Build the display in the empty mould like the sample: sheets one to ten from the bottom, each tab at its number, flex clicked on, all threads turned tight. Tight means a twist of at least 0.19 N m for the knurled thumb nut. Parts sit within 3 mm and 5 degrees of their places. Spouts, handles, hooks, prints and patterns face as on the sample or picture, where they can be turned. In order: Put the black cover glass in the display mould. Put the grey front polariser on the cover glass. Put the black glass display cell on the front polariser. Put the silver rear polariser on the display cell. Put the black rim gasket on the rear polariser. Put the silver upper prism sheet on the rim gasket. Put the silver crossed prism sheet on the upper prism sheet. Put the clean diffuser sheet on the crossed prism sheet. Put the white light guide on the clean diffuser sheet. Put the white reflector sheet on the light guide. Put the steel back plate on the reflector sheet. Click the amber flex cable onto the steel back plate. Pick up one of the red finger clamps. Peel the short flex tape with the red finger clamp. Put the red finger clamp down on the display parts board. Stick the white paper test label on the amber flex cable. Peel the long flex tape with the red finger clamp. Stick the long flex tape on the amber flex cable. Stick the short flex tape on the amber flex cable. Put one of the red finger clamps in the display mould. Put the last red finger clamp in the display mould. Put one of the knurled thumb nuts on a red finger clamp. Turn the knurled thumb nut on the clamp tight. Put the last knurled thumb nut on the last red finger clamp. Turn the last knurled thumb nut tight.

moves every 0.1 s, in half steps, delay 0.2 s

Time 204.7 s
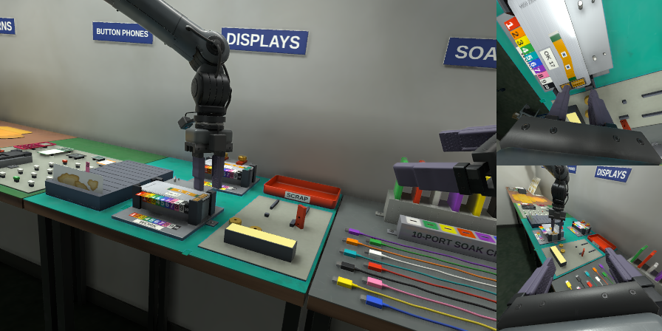C515 R555517348455526586577462552094e628463235 L482560416506599489582501557036e416455403

L543500498493534496500
L543500498493534496500
L543500500494536499500e557500530
L543500500494536501500e565500532
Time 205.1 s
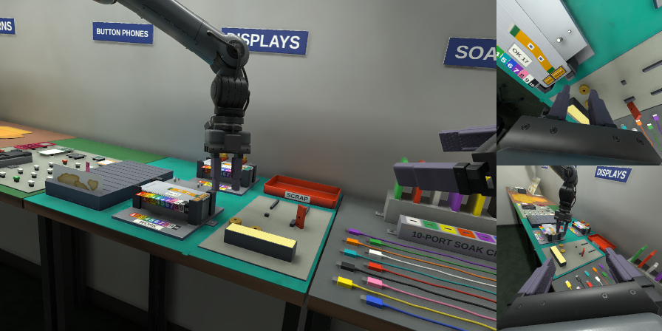C515 R555517348455526586577462552094e628463235 L491559416506598483594500533036e425457408

L543500500493536504500e569502529
L541500500493536504500e568502525
L541500500492534502500e571502522
L541500500493534504500e575492521
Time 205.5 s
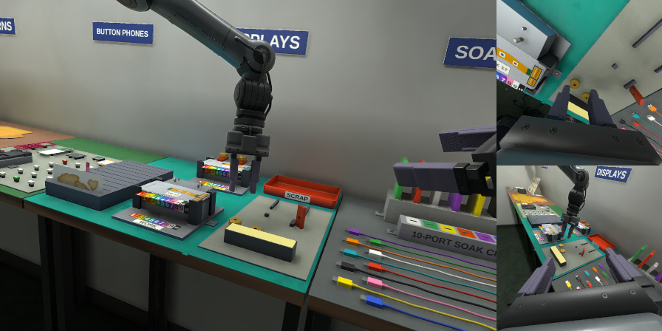C515 R555517348455526586577462552094e628463235 L501560416499597477600503505036e438457415

L541502500493536504500e586480523
L542500502493536504500e589470520
L540500503493534504500e583478511
L539500501492534502500e581488505
